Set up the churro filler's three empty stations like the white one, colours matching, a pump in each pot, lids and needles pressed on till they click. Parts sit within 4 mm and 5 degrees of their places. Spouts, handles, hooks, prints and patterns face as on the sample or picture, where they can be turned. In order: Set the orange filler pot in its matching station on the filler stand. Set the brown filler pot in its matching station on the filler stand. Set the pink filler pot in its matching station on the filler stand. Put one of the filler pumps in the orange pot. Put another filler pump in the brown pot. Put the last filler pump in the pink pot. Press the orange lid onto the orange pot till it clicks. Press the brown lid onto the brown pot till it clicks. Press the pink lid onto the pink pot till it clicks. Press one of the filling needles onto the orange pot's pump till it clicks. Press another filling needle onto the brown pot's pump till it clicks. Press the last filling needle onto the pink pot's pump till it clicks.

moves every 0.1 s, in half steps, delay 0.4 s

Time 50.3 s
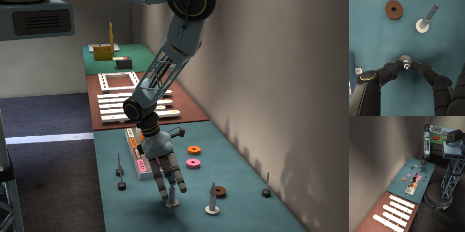C522 R497670537536593499514494401012t500482676i530624658m500517677r470625657e512514481

Rt500508496i500496503m500487494r500494505
R500498500t500513494i500493506m500481491r500493506
R498482500i500493506m500483492r500492506
R494460503t500513495i500494504m500482493r500492506
R488436516502494500500i500494504r500492506e505448503
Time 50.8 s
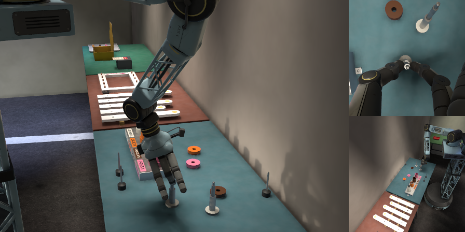C522 R497671537536593499514494401008t500483676i530620661m500515677r470623658e512514481

R483420533500486500500i500495503r500492505e508436515
R479420556500474500500t500512495i500493504m500482492r500492505
R476428575500466500500i500493504r500492505
R475442585500462500500i500493504r500492505e519444578
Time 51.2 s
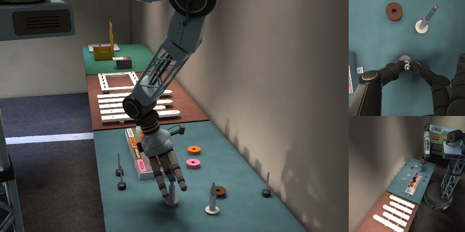C522 R496665537537593500514494401007t500484675i530612668m500515677r470614665e513508481

R475452585500460500500i500494503r500492505e513456579
R475458583500460500500i500495503r500493504e510458577
R479460580500460500500e506454578
R479462580500460500500i500496502e505450578
